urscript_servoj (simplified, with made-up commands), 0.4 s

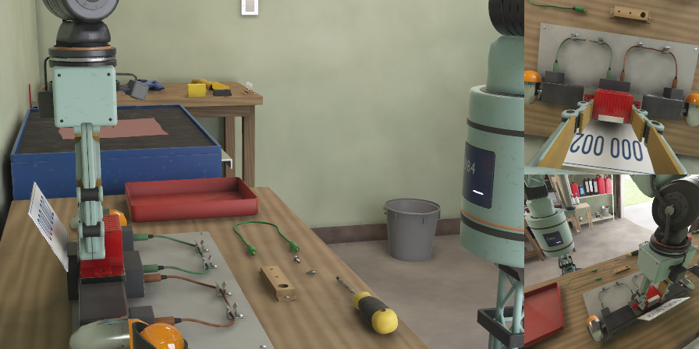R joints -21 58 74 0 48 20, 919 346 97, 0 0 -100, -2 100 0, 79. Torso joints 265. Camera 909 1420 434, -21 -95 -23, -98 22 0
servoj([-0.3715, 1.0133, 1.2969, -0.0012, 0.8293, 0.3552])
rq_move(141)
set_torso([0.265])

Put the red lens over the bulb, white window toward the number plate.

servoj([-0.3715, 1.0142, 1.2971, -0.0011, 0.8283, 0.3553])
rq_move(121)
